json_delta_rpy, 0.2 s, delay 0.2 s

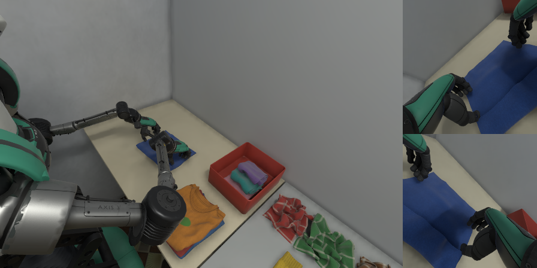R 526 2 34, 2 0 -100, 97 23 2, 45, tips 14 17 124, 21 77 126, 4 77 125, -13 78 122, -28 80 109. L 506 206 36, 2 0 -100, -100 4 -2, 48, tips 15 -15 125, 20 -77 125, 4 -78 125, -12 -79 121, -28 -81 110. Base. Camera 166 -516 707, 54 55 -63, 76 -65 8

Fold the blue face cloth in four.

{"right": {"position": {"x": 0.5, "y": 0.2, "z": -3.9}, "rotation": {"roll": 0.0, "pitch": 0.0, "yaw": 0.5}}, "left": {"position": {"x": 0.8, "y": -0.3, "z": -3.7}, "grip": 0.49, "little": {"little_x": 0.0, "little_y": 0.8, "little_z": 1.0}}}
